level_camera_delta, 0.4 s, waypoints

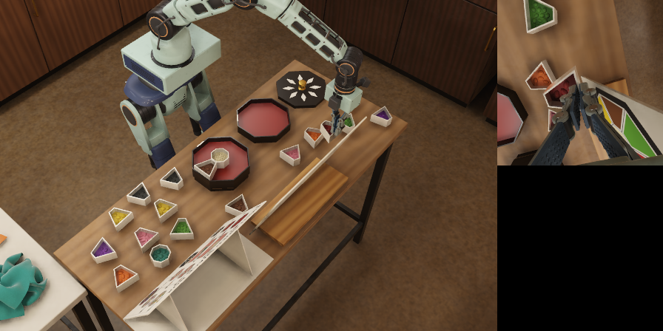R 297 1337 1217, 0 100 0, 72 0 -69, 2. Base. Camera 1479, 1 78 62, 100 -1 0

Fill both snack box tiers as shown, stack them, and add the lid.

R388499459500498501498
